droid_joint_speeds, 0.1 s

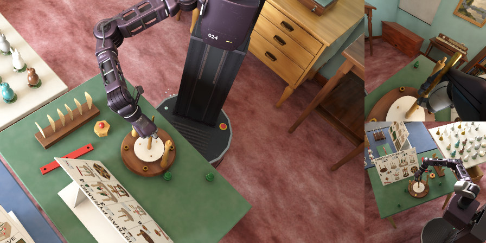R joints 58 50 -66 89 103 -63 -32, 481 -138 175, -24 13 -96, 44 90 1, 5, tips 12 30 104, 20 45 105, 5 50 105, -8 36 47, -18 35 42. Torso joints 733. Base. Camera 1064 -9 1284, -51 -3 -86, -28 95 14

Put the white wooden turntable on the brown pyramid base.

[0.00, 0.00, 0.00, 0.00, 0.00, 0.00, 0.00, 0.95, 0.000, -0.051, 0.010, 0.000, 0.019, 0.009, -0.002, 0.029, 0.009, 0.000, 0.000, 0.000, 0.000, 0.000, 0.000, 0.000, 0.000, 0.000, 0.00]
